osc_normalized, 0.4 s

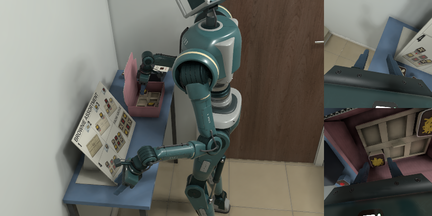R 433 -186 54, 21 2 -98, -12 99 0, 52. L 307 534 100, 61 20 -77, 31 -95 -1, 52. Base. Camera -205 1414 1273, 25 -74 -62, -96 -27 -6

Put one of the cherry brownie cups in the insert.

[-0.049, -0.240, 0.315, 0.013, -0.173, 0.092, 0.00, 0.000, 0.000, 0.000, 0.000, 0.000, 0.000, 0.05, 0.000, 0.000, 0.000]
